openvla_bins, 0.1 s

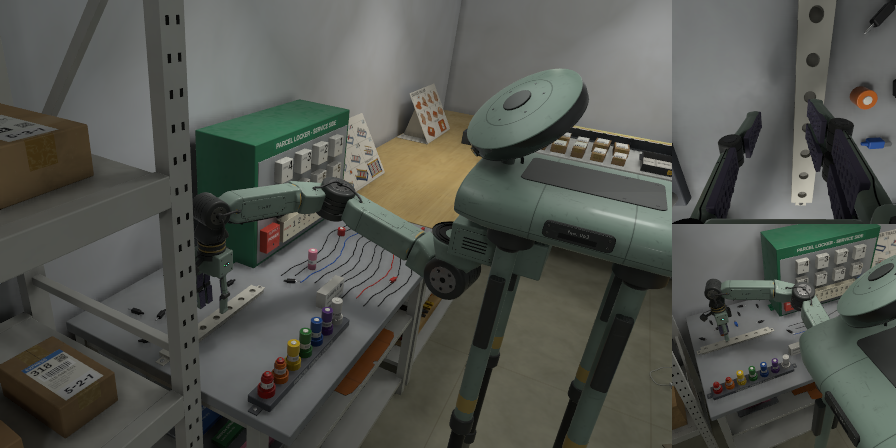R -298 191 1285, -7 90 44, -88 -26 40, 45. Base. Camera 857, 8 -90 -43

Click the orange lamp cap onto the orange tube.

111 127 138 128 128 128 96 128 128 128
